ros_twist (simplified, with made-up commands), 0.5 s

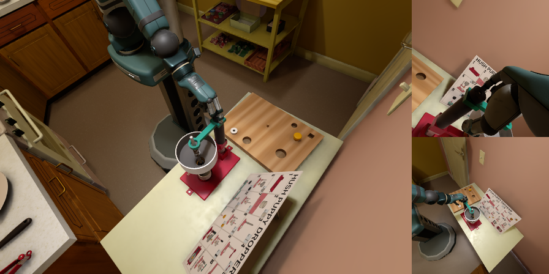R 119 522 283, 3 22 -97, 13 96 23, 42, tips 15 10 124, 15 91 125, 6 44 74. Base. Camera 380 820 788, -31 -43 -85, -68 73 -11

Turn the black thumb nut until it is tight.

twist: {linear: {x: 0.012, y: -0.007, z: 0.000}, angular: {x: -0.01, y: 0.00, z: -0.02}}
gripper: {position: 0.024}
thumb: {thumb_x: 0.000, thumb_y: 0.000, thumb_z: 0.000}
index: {index_x: 0.001, index_y: -0.014, index_z: 0.000}
middle: {middle_x: 0.000, middle_y: 0.000, middle_z: 0.000}
cmd_vel: {linear: {x: 0.000, y: 0.000}, angular: {z: 0.000}}
